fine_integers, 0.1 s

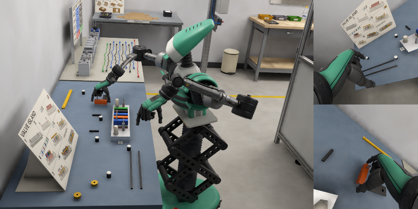R 519 -202 39, 0 1 -100, 96 -27 0, 62, tips 15 -6 125, 15 99 125, 6 44 74, -10 40 66, -22 39 59. L 379 423 222, 0 0 -100, -100 -1 0, 59, tips 15 3 125, 15 -97 125, 6 -44 74, -10 -40 66, -21 -39 59. Base. Camera 713 1592 897, -27 -86 -44, -96 26 7
51881,-20228,3885,-25016,-18873,-126,6224,1502,-564,12460,1503,9942,12514,649,4378,7392,-968,4026,6560,-2152,3901,5932,37950,42349,22213,-22275,22142,8,5905,1523,341,12450,1481,-9742,12545,626,-4386,7416,-1008,-4017,6609,-2107,-3933,5920,0,0,0

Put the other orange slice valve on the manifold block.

51717,-20092,3852,-25022,-18876,-130,6262,1506,-609,12459,1509,9937,12517,651,4327,7327,-970,4039,6521,-2129,3911,5883,37956,42374,22198,-22277,22143,8,5864,1537,320,12469,1489,-9752,12604,627,-4388,7426,-1012,-4028,6517,-2076,-3936,5936,7,15,-4
